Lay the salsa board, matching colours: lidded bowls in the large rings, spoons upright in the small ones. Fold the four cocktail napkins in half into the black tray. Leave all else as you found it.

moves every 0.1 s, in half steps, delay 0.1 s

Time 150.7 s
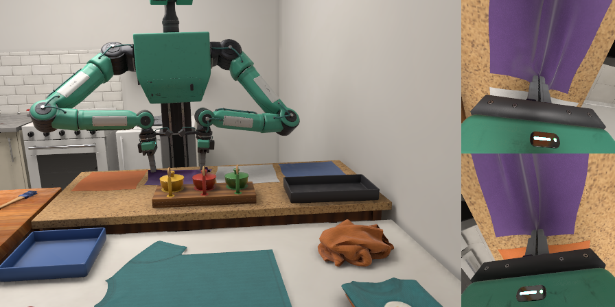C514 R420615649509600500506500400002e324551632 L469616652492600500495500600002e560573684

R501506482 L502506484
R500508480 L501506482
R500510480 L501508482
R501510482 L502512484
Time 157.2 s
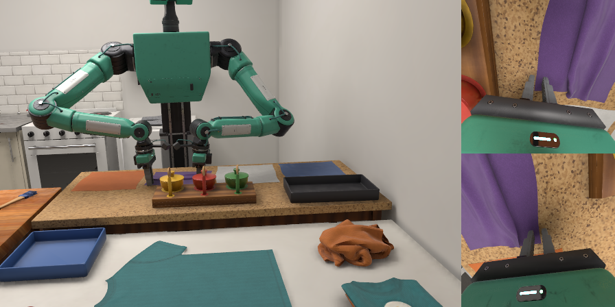C514 R420622628508600503495503400017e325548629 L468623625492600503504497600017e552571670

hold
R499504498499500498497 L499504498500500500497
hold
R499504498497500499497 L501504497498500501497
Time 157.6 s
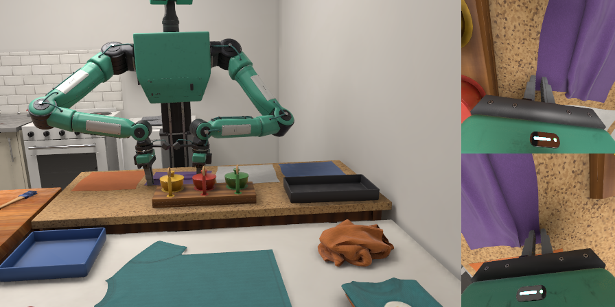C514 R421622628509600503495503400012e325548629 L468623625492600504504497600012e552571670

hold
R499504498498502501497 L500506500498500501497
hold
R501506502500500500500 L502506504500498500497
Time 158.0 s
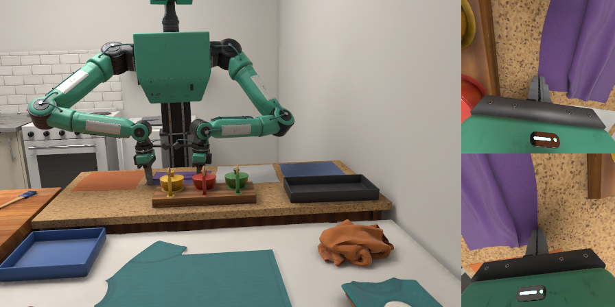C514 R421622628508600502495503400001e325548629 L468623625491600503504498600002e552571670

L502504504
hold
R500504500 L502506504
hold
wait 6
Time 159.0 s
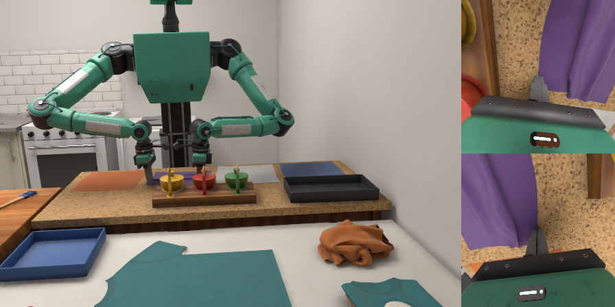C514 R421622628508600502495503400001e325548629 L468623625491600502503498600000e552571670

hold
hold
R499506503
hold
R501504502
hold
hold
hold
hold
hold
hold
hold
R501506502
hold
hold
R499504503
hold
hold
hold
R501506502
hold
hold
R501504502
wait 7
R501506502
hold
hold
R501498502 L500498504
R501492502 L500492504
R501490502 L501492502
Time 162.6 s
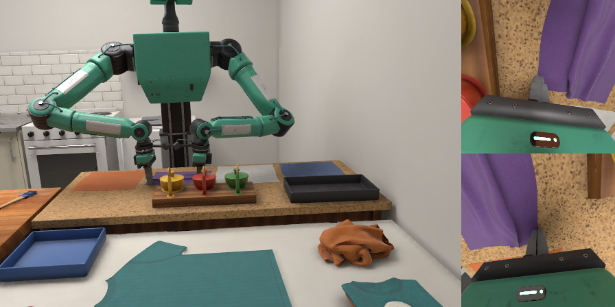C514 R421621628508600502495503400001e325548629 L468622625491600503503498600000e552571670

L501494502
hold
hold
hold
hold
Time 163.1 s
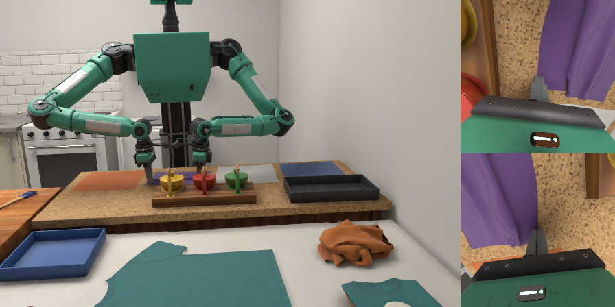C514 R421621628509600502495503400001e324548629 L468622625491600503503498600000e552571670

R500496509498500501540 L500496509498500501540
R500494515497500499540 L500494515498500501540
R500496520496500500535 L500494520497500499530
R500498520496500500500 L502496519497500499500
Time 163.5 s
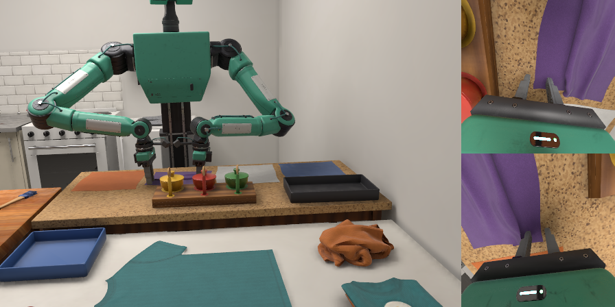C514 R421620630509600501495501400041e324548630 L468621627491600501503499600042e553571672

R499502513 L500502515
R501506506 L501508506498500501500
L501506502
R501502502
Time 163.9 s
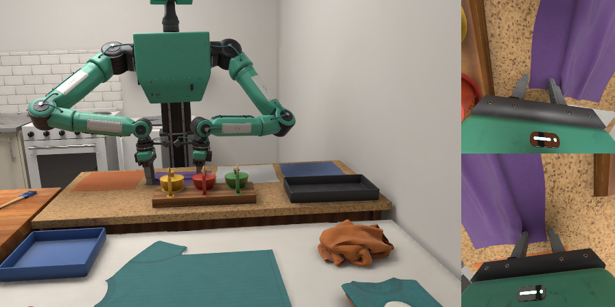C514 R421621632509600500495500400042e324549630 L468622629491600500503500600042e554571673

hold
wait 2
R499500503 L499502503
R501504502 L499504503
R501506502 L499506503
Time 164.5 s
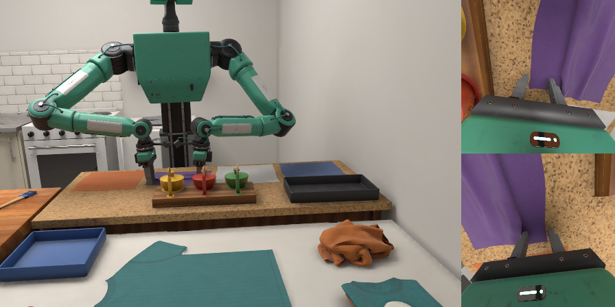C514 R421621632509600500495500400042e324549631 L468622629491600500503500600042e554572673

R501504502 L501506502
R501504502 L501506502
hold
R501506502
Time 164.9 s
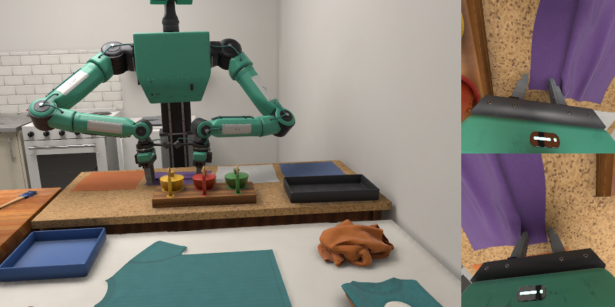C514 R421622632509600500495500400042e324549631 L468623629491600500503500600042e554572673

hold
R501504502
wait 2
R501504502497500499497 L501504502498500501497
hold
R500504500500500500497 L500504500498500501497
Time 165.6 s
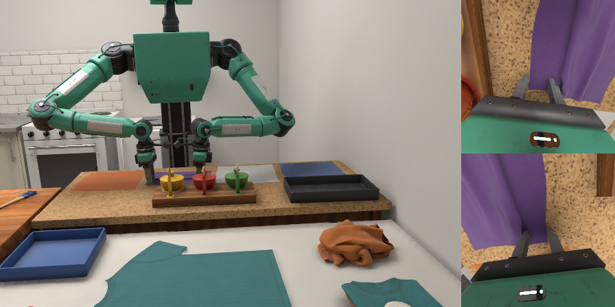C514 R421622632509600500495500400039e324550631 L468623629491600501503500600040e554572673

R500504500500500500500
R501504497498500501497 L499504498500500500497
hold
R499504498497500499497 L501504497497500499497
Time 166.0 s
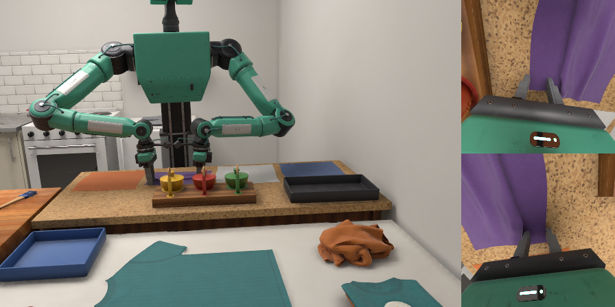C514 R421622632508600500495501400034e325550630 L468623629491600502503499600035e553572673

hold
R499504498497500499497 L501504497498500501497
L501504497498500501500
R500504496498500501497 L501504497498500501497
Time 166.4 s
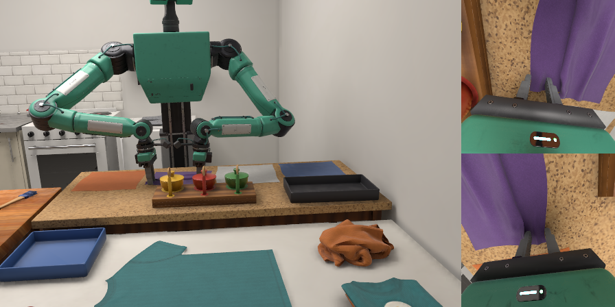C514 R421622632509600500495500400029e324550631 L468623629491600501504499600031e553572673

hold
R500504496498500501497 L501504497497500499497
hold
R498504496497502499497 L501504497498500501497
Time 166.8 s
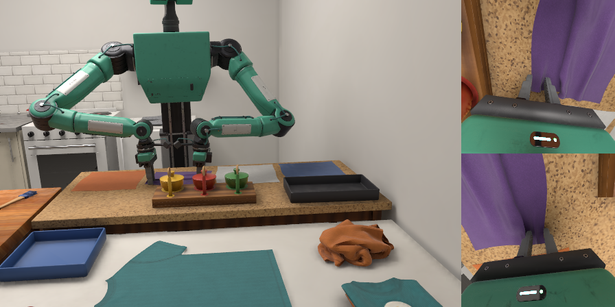C514 R421622632508600500495501400024e325550630 L468623629492600501504499600026e553572673

hold
R499506498497500499497 L502504499498500501497
hold
R498504496500500500497 L501506497497500499497
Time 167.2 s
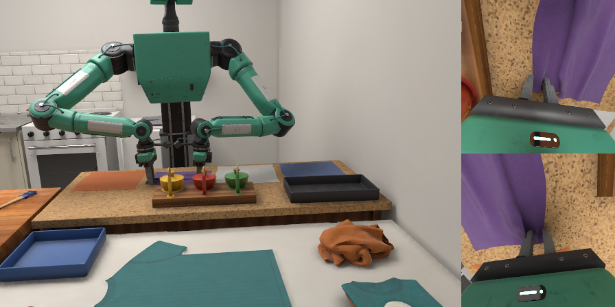C514 R421622632509600500495500400019e324550631 L468623629491600501504499600021e553572673

hold
R498504496498500501497 L501504497498500501497
hold
R499506498498500501497 L501504497497500499497
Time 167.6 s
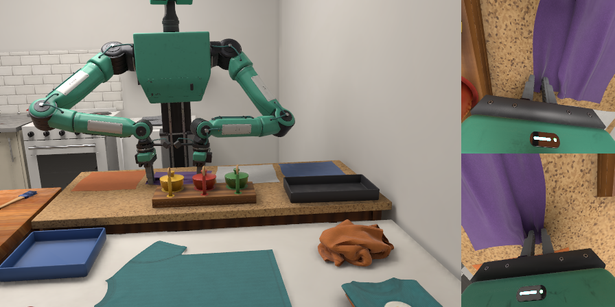C514 R421622632509600500495500400014e324550631 L468623629491600501504499600016e553572673

hold
R499504498498500501497 L501504497498500501497
hold
R499504498499500498497 L502504499498500501497
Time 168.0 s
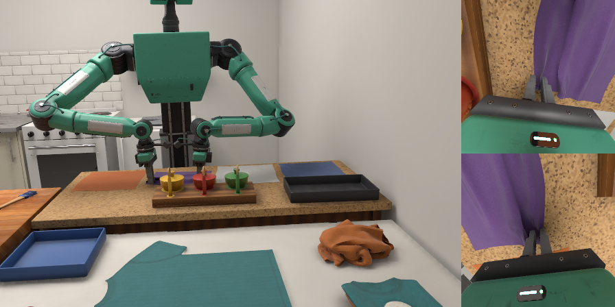C514 R421622632508600500495500400009e325550631 L468623629491600501504499600012e553572673

hold
L500506500
R499506498498500501500
hold
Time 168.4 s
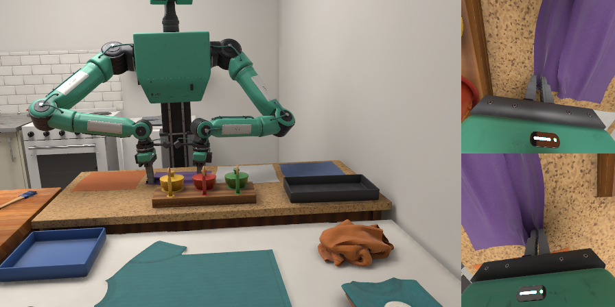C514 R421622632509600500495500400004e324550631 L468623629491600501504500600009e553572673

R499504498 L500504500
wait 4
R499506498 L500506500
hold
R499504498
L500504500
R499504498500500500497
hold
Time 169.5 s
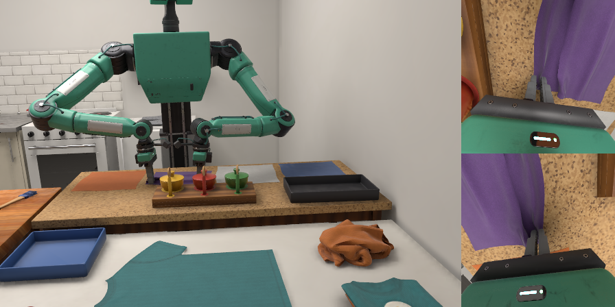C514 R421622632509600500495500400002e324550631 L468623629491600501504500600009e553572673

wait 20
L500500500
hold
hold
L501500502500500500495
hold
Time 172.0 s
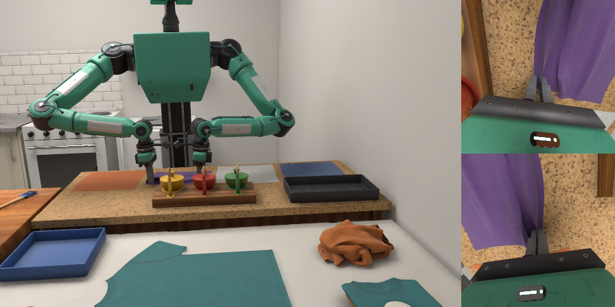C514 R421622632509600500495501400002e324550631 L467623629491600500504500600005e553572673

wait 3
L501498502
hold
hold
L500500500
L500500500500500500505
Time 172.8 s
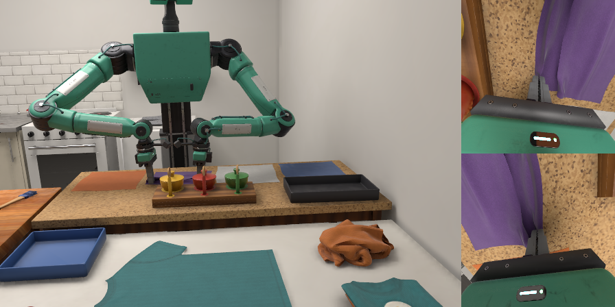C514 R421622632509600500495501400002e324550631 L468623629491600501504500600002e554572673

hold
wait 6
L498500501
hold
hold
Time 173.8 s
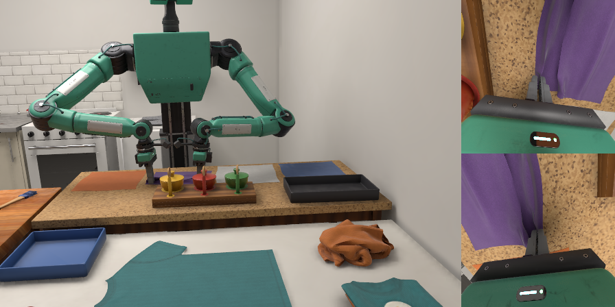C514 R421622632509600500495501400002e324550631 L467623629491600501504500600005e553572673

hold
L501500502500500500495
hold
hold
hold
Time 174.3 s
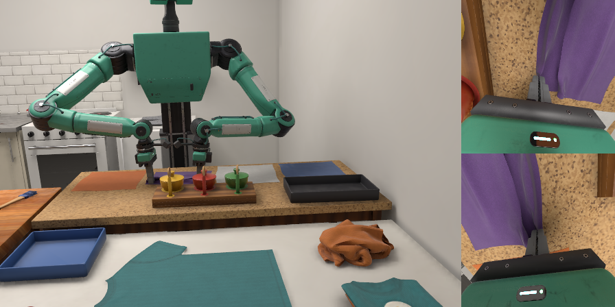C514 R421622632509600500495501400002e324550631 L467623629491600500504500600002e553572673

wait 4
R499488498496502502500 L501486502497500499500
R499468498492502501500 L501470502493500499500
R500446500490500502500 L501448502491502500500
R502432504489500500500 L501432502489502500500
R502424504489502500500 L502424499489502500500
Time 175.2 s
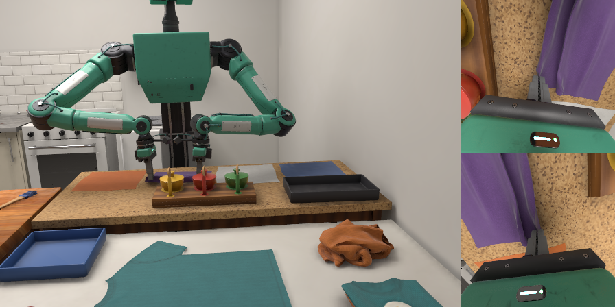C514 R421614631508600495495495400002e324547629 L468615629491600496505504600002e555570672

R502424499489502500500 L502424499489502500500e507478477
R503426497489500500500 L503426497490502498500e506476473
R507424495489502500500 L504424494490502498500e504478474
R507424495491502500500 L504424494491502500500e504476474
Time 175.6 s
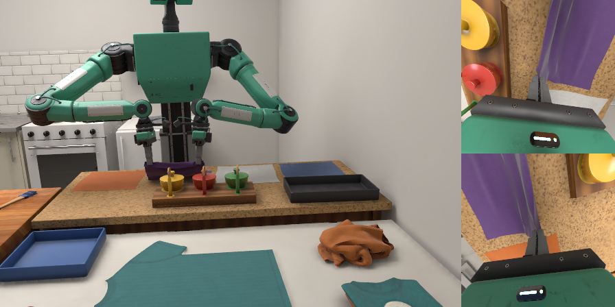C514 R421599631508599487494487401002e325542626 L468600628491599488506512599002e556566668

R507426495490502498500 L506426493489502500500
R507426495488502499500 L508426492488502499500
R507426495488502499500 L508424492488502499500
R510424493488502499500 L507424490490502498500
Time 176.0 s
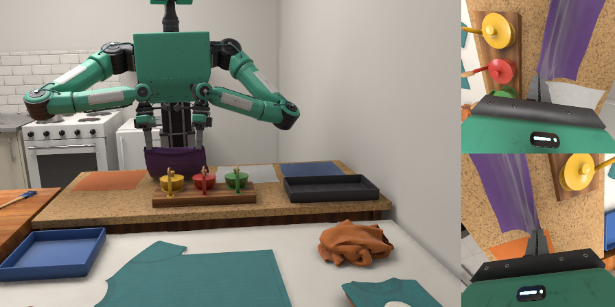C514 R422583629509597479492480402002e327536621 L469584626491598481507520598002e557561663

R514426492491502500500e526462469 L510426489491502500500e504466470
R517428490491502500500 L516428486491502500500
R521430488491502500500 L521430484491504500500
R524436490491502500500e536452467 L521438484491504500500
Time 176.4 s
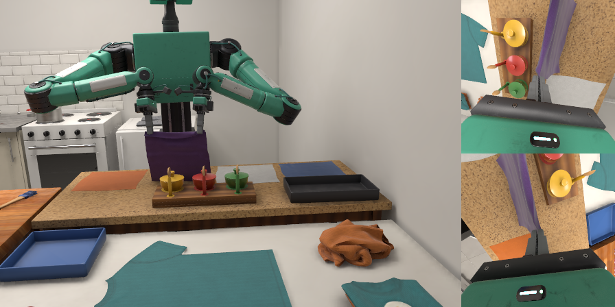C514 R425568627510596473490474404002e333529615 L472569623492596475509526596002e558554657

R522444490491502500500e531436467 L520444487493504499500e521454482
R516456493493502499500e522440475 L517456490495502498500e526450484
R511468495e515456485 L512466493496502500500e521456488
R506482499e508478492 L505482498e509476496
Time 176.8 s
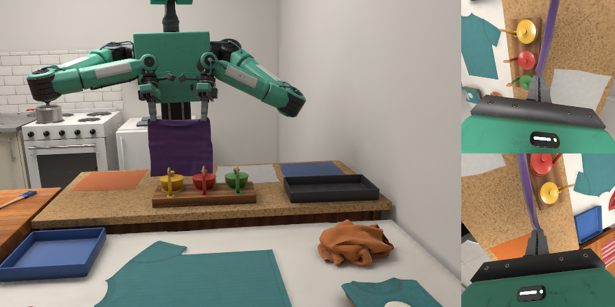C514 R429557625510594467489469406002e339517609 L476558620492595470511530595002e562545654

R503494501500502500500
hold
hold
R499498503
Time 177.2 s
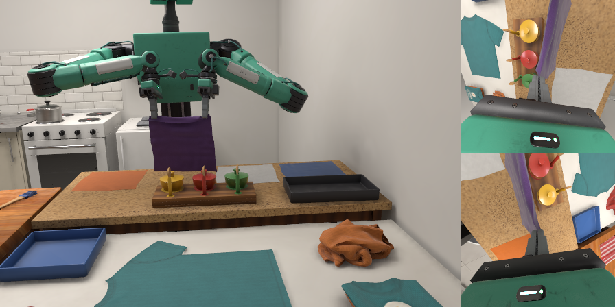C514 R430556625509594468488469406002e339517609 L477557619491595470512531594002e563544654

hold
hold
hold
hold
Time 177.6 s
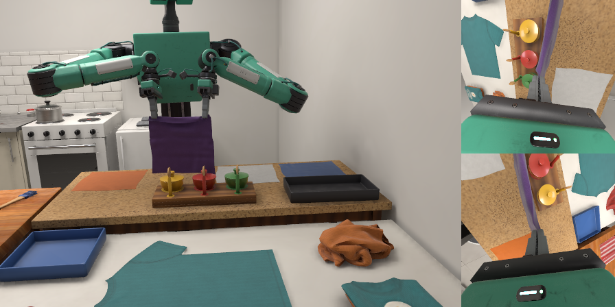C514 R430556625509594468488469406002e339517609 L477557619491595470511531594002e563544654

hold
hold
B501500505
B505501517
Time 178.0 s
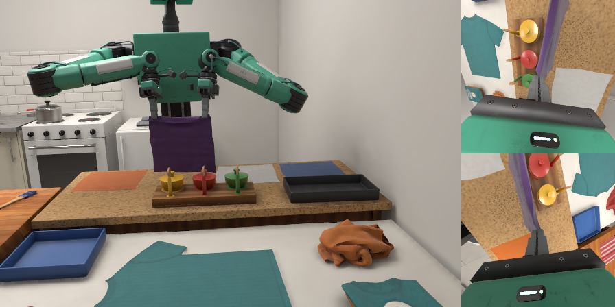C514 R430556625510594468488469406002e340517608 L477557619491595470511531594002e563544654

B510503532
L504500498 B514504546
B517505559
B519506568
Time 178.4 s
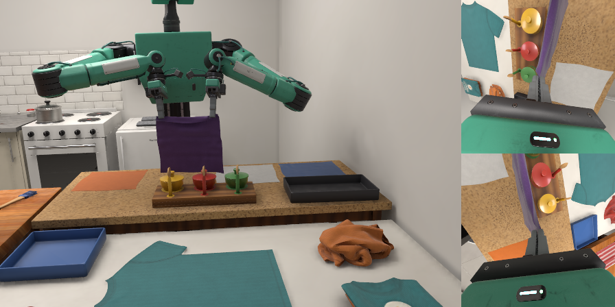C514 R442556620513594469498469405002e357517592 L489557620495595469502531595002e574544666

B520507573
B521507575
B521507572
B519506566
